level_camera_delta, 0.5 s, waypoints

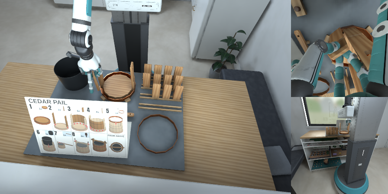R -261 697 609, -4 99 12, 94 0 35, 8, tips 0 -12 147, 100 -32 140, 6 9 147, -7 10 146, -99 -32 140. Base. Camera 1704, 1 83 56, 100 -2 0

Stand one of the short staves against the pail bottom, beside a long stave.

R520515507500501501492t500514492i500500500m494488493r505490494l500500500 B500500500
